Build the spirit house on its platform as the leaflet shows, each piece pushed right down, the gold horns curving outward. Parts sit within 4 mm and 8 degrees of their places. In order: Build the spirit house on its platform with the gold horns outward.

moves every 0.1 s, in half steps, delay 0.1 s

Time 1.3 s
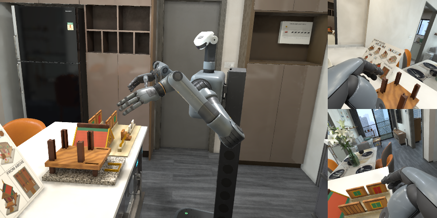C516 R460585665473564428408504539096t517487622i529606624m506607625r482607621e551597746 L463579529429566525543512590096t517513622i529394624m506393625r482393621e574605516

hold
R500496500 L500496500
R500488500e500488500 L500488500e500488500
R500474500e502474501 L500474500e502474501
R500462500e500462500 L500462500e502462501
R502454501e498456499 L502454501e497456497
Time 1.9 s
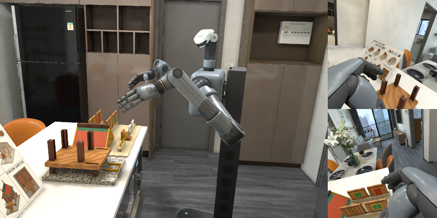C516 R460581665473564428408504539096t517487622i529606624m506607625r482607621e551594746 L462574529429566525543512590096t517513622i529394624m506393625r482393621e574602515

R502450501e496456501 L500450500e495456494
R500452500e496456501 L500452500e495456496
R498458499e498458499 L500458500e498458499
R500460500e500458500 L500460500e500460500
R500462500e502460501 L500462500e502462501
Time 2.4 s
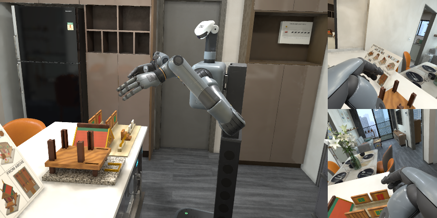C516 R460568665473564428408504539096t517487622i529606624m506607625r482607621e550582746 L462562529429566525543512590096t517513622i529394624m506393625r482393621e573590514

R500460500e500460500 L500460500e502460501
R500460500e500460500 L500460500e502460501
R500460500e502460501 L500460500e502460501
R500460500e502460501 L500458500e500460500
R500458500e500460500 L502458501e500458500
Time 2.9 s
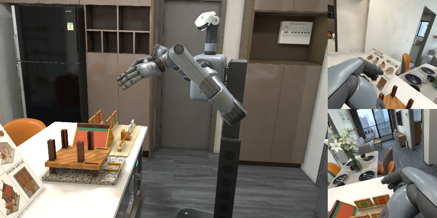C516 R460557665473564428408504539096t517487622i529606624m506607625r482607621e550571746 L462551529429566525543512590096t517513622i529394624m506393625r482393621e573579515

R502460501e500460500 L502460501e502460501
R502462501e502462501 L500464500e501462502
R500464500e502462499 L500464500e501462502
R500470500e504464499 L500470500e507464506
R500482500e506476500 L500480500e508476507
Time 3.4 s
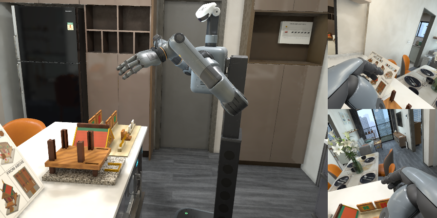C516 R460546665473564428408504539096t517487622i529606624m506607625r482607621e550560746 L463540529429566525543512590096t517513622i529394624m506393625r482393621e574568515

hold
hold
hold
hold
hold
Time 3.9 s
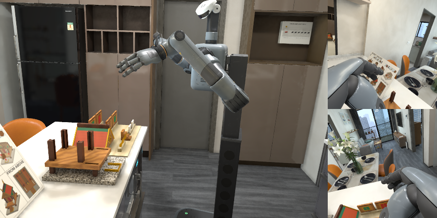C516 R460545665473564428408504539096t517487622i529606624m506607625r482607621e551557746 L463539529429566525543512590096t517513622i529394624m506393625r482393621e575565516

hold
B500500504
B500500510
B500500518
B500500524
B500500530
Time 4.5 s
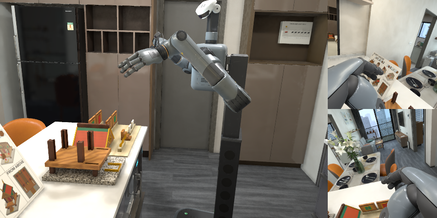C516 R459545662474564427407504536096t517487622i529606624m506607625r482607621e548557745 L465539526428566523540512591096t517513622i529394624m506393625r482393621e577565516

R499498498 L501500498 B500500535
L502500499 B500500541
B500500546
B500500551
R501500498 L501500498 B500500556
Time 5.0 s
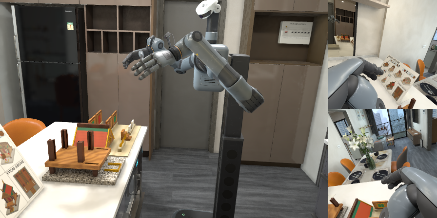C516 R454545645485564424403504523096t517487622i529606624m506607625r482607621e531557739 L480539511426566513527512595096t517513622i529394624m506393625r482393621e592565517

B500500560
B500500565
B500500569
B500500573
B500500576
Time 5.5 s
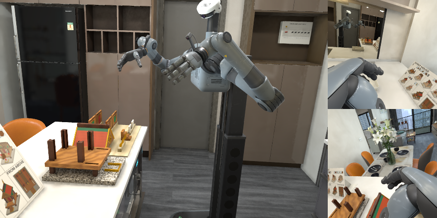C516 R452545615503564423400504500096t517487622i529606623m506607625r482607621e505557726 L508539492425566495504512599096t517513622i529394624m506393625r482393621e616565523

L502500501 B500500579
B500500581
L502498501 B500500583
B500500584
B500500585
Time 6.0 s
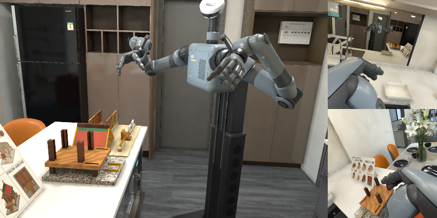C516 R460545579526564427405504470096t517487622i529606624m506607625r482607621e478557700 L550539477429566473475512596096t517513622i529394624m506393625r482393621e644565540

B500500586
R502500501 L502500501 B500500586
B500500586
B500500585
B500500584
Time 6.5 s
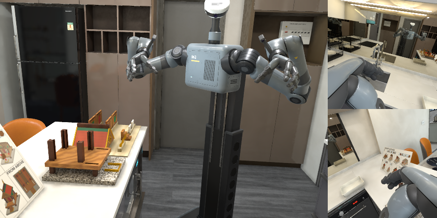C516 R480545544547564439419505442096t517487622i529606624m506607625r482607621e458557664 L598539476442566452446512583096t517513622i529394624m506393625r482393621e667565565

R500498500 B500500581
B500500578
B500500576
R499500502 B500500574
L498500499 B500500570
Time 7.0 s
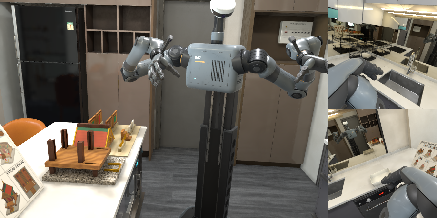C516 R508545519563564456440505420096t517487622i529606623m506607625r482607621e451557627 L641539489458566437423512563096t517513622i529394623m506393625r482393621e680565595

B500500565
B500500560
B500500556
B500500551
R498500501 B500500546
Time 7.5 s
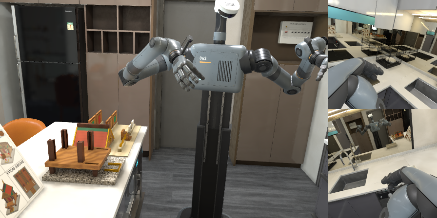C516 R535545505572564473461504408096t517487622i529606624m506607625r482607621e454557596 L671539508475566429410512543096t517513622i529394623m506393625r482393621e683565621

B500500540
B500500535
L498498499 B500500529
B500500523
R498500499 L498500499 B500500516
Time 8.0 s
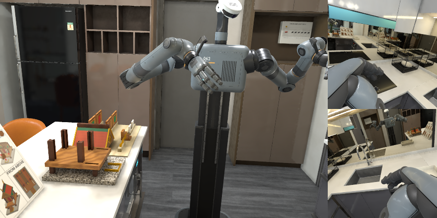C516 R553545500575564484475504403096t517487622i529606624m506607625r482607621e459557579 L687539524486566426405512529096t517513622i529394623m506393625r482393621e683565636

L499500498 B500500510
B501500505
R498500501 L498500499 B506500502
B517500502
B531500503
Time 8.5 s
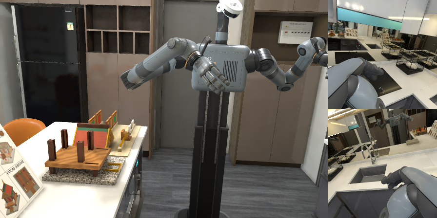C516 R557545499576564486479504402096t517487622i529606624m506607625r482607621e461557574 L690539527488566425404512525096t517513622i529394623m506393625r482393621e682565639

B544500505
B552500507
B559501509
B561501509
B560501507
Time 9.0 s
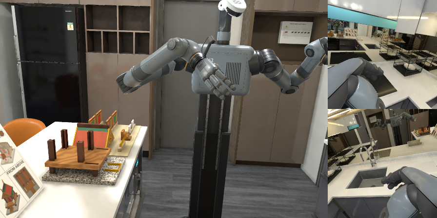C516 R557545474576564488481505402096t517487622i529606624m506607625r482607621e459557547 L689539504490566425404512523096t517513622i529394623m506393625r482393621e679565617

B556500505
B550500506
B540500506
B527500505
B514500502
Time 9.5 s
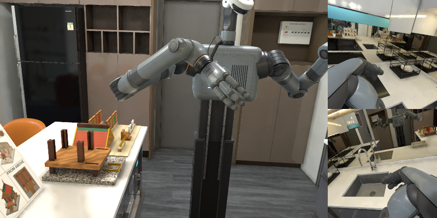C516 R558545444576564490483505402096t517487622i529606623m506607625r482607621e458557516 L689539478492566425403512521096t517513622i529394623m506393625r482393621e677565591

B504500498
B499500491
R500496508 B499500481
B500500471
B501500463
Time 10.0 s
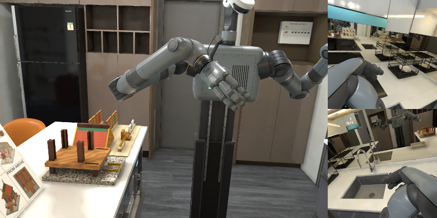C516 R556544444576564488481504402096t517487622i529606623m506607625r482607621e457557515 L688539475490565425403512523096t517513622i529394623m506393625r482393621e677565586

R496504493 L497500491 B501500456
R496500499 L497500497 B501500449
B500500442
B500500436
R499500504 L499498502 B501500431
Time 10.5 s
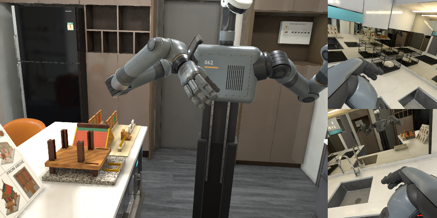C516 R534545446573564476465505407096t517487622i529606623m506607625r482607621e450557535 L670539454478566428409512539096t517513622i529394623m506393625r482393621e679564567

B501500427
B501500423
L498500499 B501500420
R499498502 B501500418
B500500418
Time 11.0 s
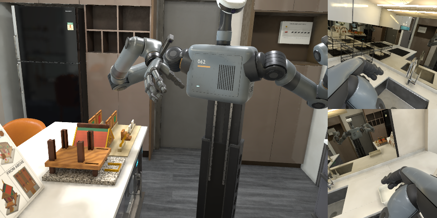C516 R502545461563564456440505420096t517487622i529606623m506607625r482607621e446557570 L635539431459566437423512563096t517513622i529394623m506393625r482393621e675564536

B500500418
B501500419
B501500421
B501500425
B501500429
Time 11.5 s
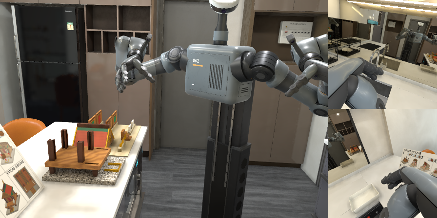C516 R474545487547564439419504442096t517487622i529606623m506607625r482607621e453557607 L591539418442566452446512583096t517513622i529394623m506393625r482393621e662564506

B501500434
B500500439
B500500446
B501500454
R502500499 L502500499 B501500462
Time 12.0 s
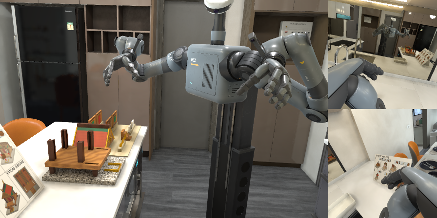C516 R458545513531564429407504463096t517487622i529606623m506607625r482607621e467557635 L555539418432566468468512594096t517513622i529394623m506393625r482393621e645564486

B500500470
L502500499 B500500478
R502498499 B500500487
L504500499
R501500498
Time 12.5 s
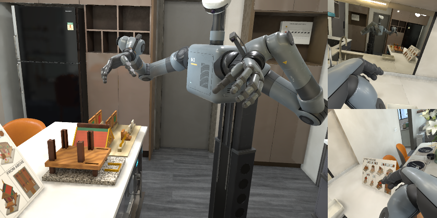C516 R453545525523564427404504473096t517487622i529606623m506607625r482607621e475557645 L540539420429566475478512597096t517513622i529394623m506393625r482393621e636564479

hold
hold
R500500500
hold
hold
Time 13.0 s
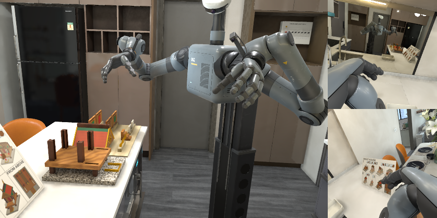C516 R453545524523564427404504473096t517487622i529606623m506607625r482607621e475557645 L540539420429566475478512597096t517513622i529394623m506393625r482393621e636565479

hold
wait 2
Rr501490501
Rr504458495
Rr505437468
Rr503450449
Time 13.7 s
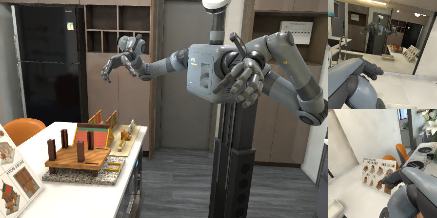C516 R453545525523564427404504473096t517487622i529606623m506607625r485576620e475557645 L540539420429566475478512597096t517513622i529394623m506393625r482393621e636565479

Rr501479455
hold
Rr500500493
Rr500500498
hold
R505496497495500494500
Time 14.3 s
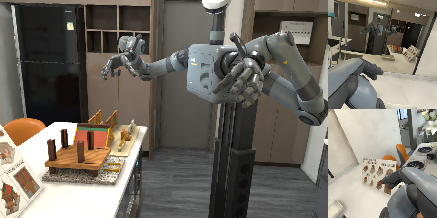C516 R453545525523564427404504473096t517487622i529606623m506607625r487540567e475557645 L540539420429566475478512597096t517513622i529394623m506393625r482393621e636565479

R512492493491498489500e502502501
R522486490485498481500e503502505
R529480488480498471500e505504506
R533472487472496462500e508508507
R535462488466496454500e510508507
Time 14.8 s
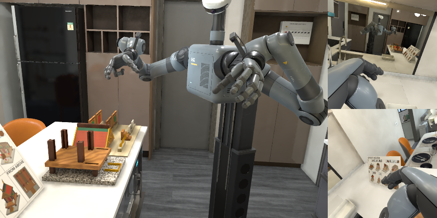C516 R458541522533551421406515471096t517487622i529606623m506607625r487540567e475557645 L540539420429566475478512597096t517513622i529394623m506393625r482393621e636565479

R535452490463498443500e510510507
R531442493460498433500e510510507
R521432498454500423500e514512510
R507424506451500412500e515514511
R488418517450502403500e517516507
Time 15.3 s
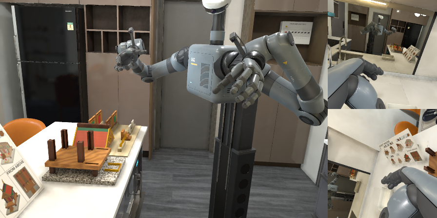C516 R467525519547496412426552458096t517487622i529606623m506607625r487540567e478560647 L540539420429566475478512597096t517513622i529394623m506393625r482393621e636565479

R465420527450502395500e517516512
R441428536449504386500e519516512
R413446545447506377500e521518513
R390468552447506371500e522518511
R371498559446508367500e524518511
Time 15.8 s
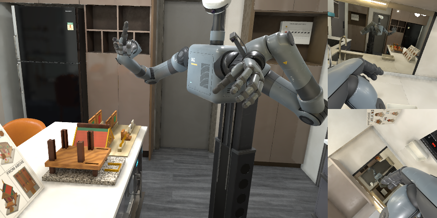C516 R453503528499427431491569428096t517487622i529606623m506607625r487540567e483563651 L540539420429566475478512597096t517513622i529394623m506393625r482393621e636565479

R361534565445510362500e524518511
R358572570442514359500e525518514
R362604582440522361500e528516517
R374632600444534366500e533514521
R396634623448548382500e537514522
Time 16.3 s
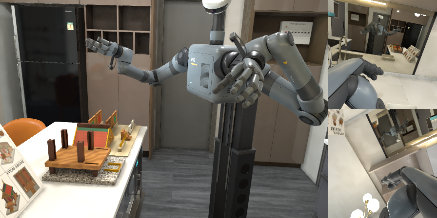C516 R413517548410466472531498405096t517487622i529606623m506607625r487540567e489567655 L540539420429566475478512597096t517513622i529394623m506393625r482393621e636565479

R423622646454558403500e541512523
R449606662462566419500e542510525
R474594668468568432500e542506525
R498584666474568442500e543504523
R518578656476566447500e543502523
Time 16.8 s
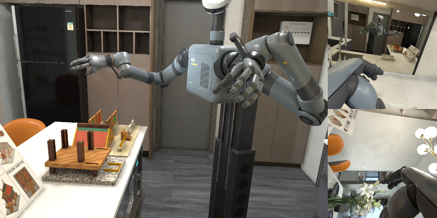C516 R395552589415549519458458419096t517487622i529606623m506607625r487540567e500569662 L540539420429566475478512597096t517513622i529394623m506393625r482393621e636565479

R532572643479564452500e538498520
R545562628484560457500e534496519
R553552614486556462500e531496516
R555542600490552465500e526494516
R556534586492546470500e523492513
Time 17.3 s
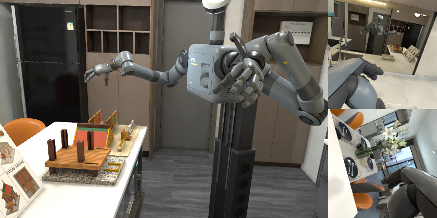C516 R406572627463583541409476466096t517487622i529606623m506607625r487540567e512569667 L540539420429566475478512597096t517513622i529394623m506393625r482393621e636565479

R554526571493538475500e522494511
R548520556496532480500e518494510
R541514544498526485500e514494508
R532508533500520487500e508494507
R521504521498514491500e505496504
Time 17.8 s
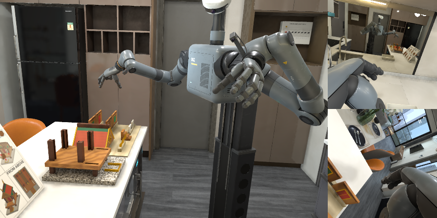C516 R421579645496590542400496500096t517487622i529606623m506607625r487540567e518568670 L540539420429566475478512597096t517513622i529394623m506393625r482393621e636565479

R509502511
R501500502501502498500
R500500500
hold
R500500500
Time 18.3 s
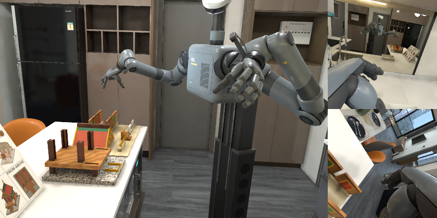C516 R424580648503591542400500507096t517487622i529606623m506607625r487540567e519568671 L540539420429566475478512597096t517513622i529394623m506393625r482393621e636565479

R500504500t500504501i500496501m500496500
R500516500t500510502i499491501m500490500
R500536500t500510501i499488501m500488500
R498562499t500512500i499488500m500488500
R498580499t500512500i499489500m500488500
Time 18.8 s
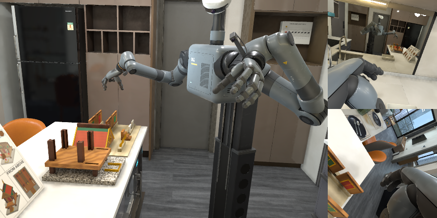C516 R424584648503591542400500507085t517496624i528596625m506598625r487540567e520568670 L540539420429566475478512597096t517513622i529394623m506393625r482393621e636565479

R499586502t500512500i499489500m500488500
R500578500t500514500i499489500m500488500
R500556500t500513500i499489500m500488500e515506498
R500534500t500510500i499494500m500490500
Ri500497499m500497499r500500499
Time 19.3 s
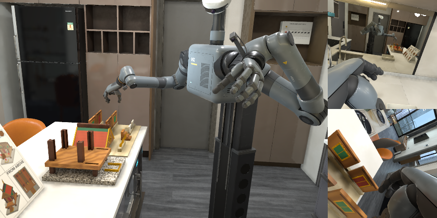C516 R424604648503591542400500507046t517516624i526578625m506579625r487540567e525573669 L540539420429566475478512597096t517513622i529394623m506393625r482393621e636564479

Rt500498500i500498500m500499500
Rt500501500i500497500m500498500
R500500500502500501500t501511498i500494499m500494499r500500499
Rt500501500i500499500m500499500r500500501
Rt500504500i500498500m500498500r500500501
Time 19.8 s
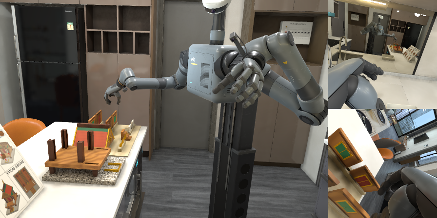C516 R424606648503590543400500507033t517522623i526572624m506572624r487540566e525573669 L540539420429566475478512597096t517513622i529394623m506393625r482393621e636564479

R500504500t499500501i500498501m500497501
R502516501t499503500i500496500
R502532499t500504500i500495500m500495500
R503548497498500499500t500504500i500495500m500495500
R502558494t500504500i500495500m500495500
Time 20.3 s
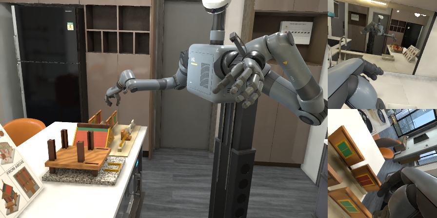C516 R424609648503590543400500507025t517526623i525568625m506567625r487540567e526574668 L540539420429566475478512597096t517513622i529394623m506393625r482393621e636564479

R503560497t500504500i500495500m500495500
R501554498t500504500i500495500m500495500
R501542498t500504500i500495500m500495500
R500528500t500504500i500495500m500495500
Rt500504500i499495500m500495500
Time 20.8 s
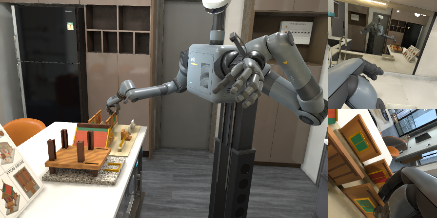C516 R424624647503591542400500507010t517533624i525560625m506559625r487540567e528577665 L540539420429566475478512597096t517513622i529394623m506393625r482393621e636564479

R500502500t500504500i499494500m500494500
Rt500501500m500499500
Rt501512496i500495498m500495497r500500499
Rt503526489i499489494m500489493r500500497
Rt505536482i499483491m500484490
